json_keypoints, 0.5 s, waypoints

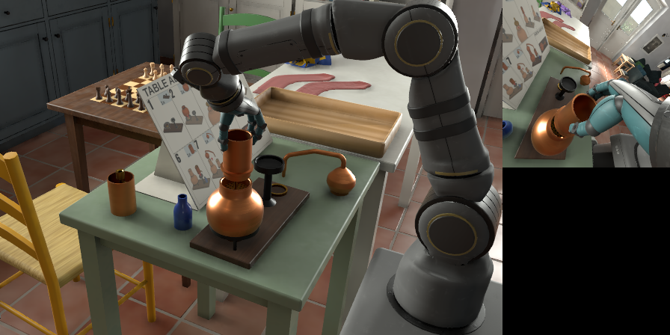R 457 -83 234, 15 -7 -99, -43 -90 0, 48, tips 12 10 105, 20 71 105, 5 71 105. Base. Camera 86 676 645, 36 -80 -48, -90 -43 4
{"arm": {"points": [439.7, -74.8, 352.5, 472.1, -51.9, 234.2, 442.4, -113.5, 233.9], "thumb": [12.5, 10.2, 104.6], "index": [19.9, 71.1, 105.3], "middle": [5.2, 71.3, 105.1]}, "base": [0.0, 0.0, 0.000]}

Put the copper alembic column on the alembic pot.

{"arm": {"points": [441.8, -75.3, 330.1, 469.5, -59.8, 211.4, 446.5, -107.5, 211.6], "thumb": [13.5, 25.7, 102.7], "index": [19.3, 63.4, 104.8], "middle": [5.2, 63.2, 104.1]}, "base": [-0.1, -0.1, 0.000]}
